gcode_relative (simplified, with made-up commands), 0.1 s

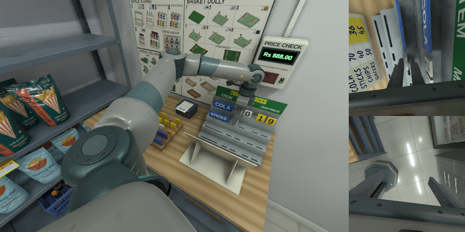R 457 -392 351, 0 0 -100, 0 -100 0, 128. L 663 348 145, -1 0 -100, 91 41 -1, 18. Base. Head 57 41. Camera 101 71 639, 41 64 -65, 84 -54 0

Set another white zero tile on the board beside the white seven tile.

T2 G91 G1 X-5.4 Y12.1 Z10.0
